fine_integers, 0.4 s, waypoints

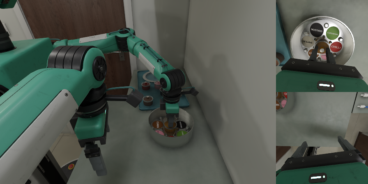R 376 -296 1077, 0 0 -100, 0 -100 0, 110. L 617 -75 906, 0 1 -100, -19 -98 -1, 29. Base. Camera 455 -540 1376, 6 84 -54, 99 -12 -8
37556,-29626,107676,-31405,12,34,11000,61700,-7455,90564,-31186,3024,-61,2854,0,0,0

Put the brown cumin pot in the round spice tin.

37551,-29610,107678,-31415,8,21,11000,61694,-7429,91603,-31186,2923,-45,3059,25,-57,-1
